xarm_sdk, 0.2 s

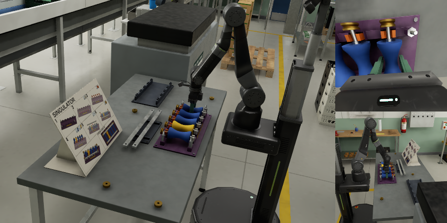R 365 11 50, 0 -1 -100, 0 -100 1, 45. Base. Camera 82 1790 916, 21 -87 -44, -96 -28 9
arm.set_servo_cartesian([364.7, 10.8, 50.4, 179.6, 0.3, 0.2])
arm.set_gripper_position(344)
base.move(0.0, 0.0, 0.0)

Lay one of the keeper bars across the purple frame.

arm.set_servo_cartesian([364.4, 11.0, 84.5, 179.6, 0.3, -1.8])
